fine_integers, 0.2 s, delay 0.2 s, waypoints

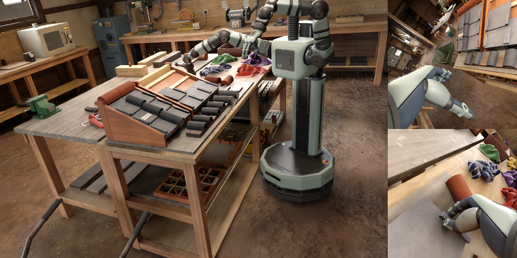R 455 -603 850, 28 1 -96, -84 -48 -25, 7, tips 13 27 105, 18 46 105, 8 47 105, -11 46 102. L 519 117 1147, 0 0 -100, -100 0 0, 81, tips 13 10 103, 18 -89 104, 3 -89 105, -11 -90 102. Base. Camera 1565 1206 1516, -46 -77 -44, -81 57 -14
45468,-60314,84999,-25536,15133,-3587,655,1341,2713,10467,1774,4566,10482,793,4690,10547,-1101,4588,10177,51907,11682,114673,22211,-22218,-43,8060,1261,1027,10332,1775,-8898,10427,337,-8947,10526,-1056,-9014,10208,0,0,0

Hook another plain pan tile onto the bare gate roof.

45481,-60259,91828,-25511,15114,-3667,6,1817,6710,8040,1655,2492,9277,383,3278,9823,-948,4167,9949,51907,11671,114696,22209,-22222,-3,8060,1259,1027,10332,1776,-8898,10427,337,-8947,10526,-1057,-9014,10208,-6,10,0
